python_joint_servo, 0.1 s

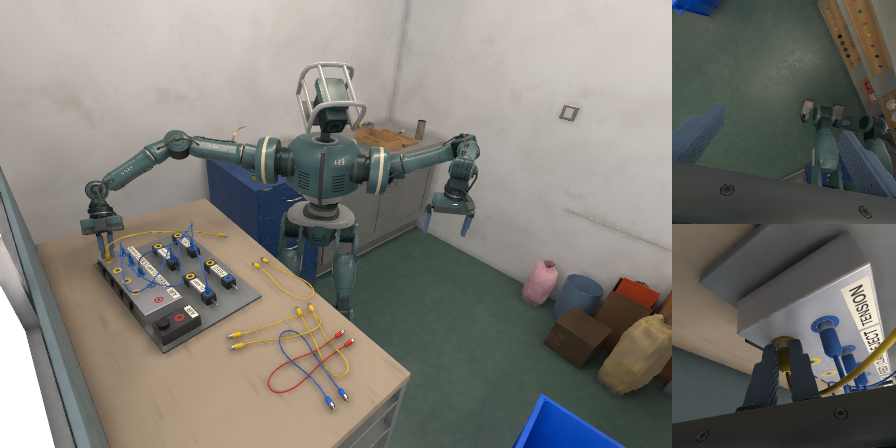R joints -40 107 1 53 -16 58 96, 442 -659 69, 50 26 -83, -47 88 -1, 12. L joints -11 116 23 103 117 -94 21, 381 412 243, 0 0 -100, 0 -100 0, 110. Torso joints 370. Base. Camera 1342 60 817, -85 1 -52, -4 100 8
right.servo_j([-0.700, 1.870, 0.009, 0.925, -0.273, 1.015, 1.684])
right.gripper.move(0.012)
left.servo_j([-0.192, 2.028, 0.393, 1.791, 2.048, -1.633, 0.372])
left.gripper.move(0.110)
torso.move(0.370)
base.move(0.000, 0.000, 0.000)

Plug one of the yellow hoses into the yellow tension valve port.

right.servo_j([-0.686, 1.872, 0.000, 0.932, -0.278, 1.015, 1.689])
right.gripper.move(0.000)
left.servo_j([-0.190, 2.025, 0.391, 1.793, 2.045, -1.633, 0.372])
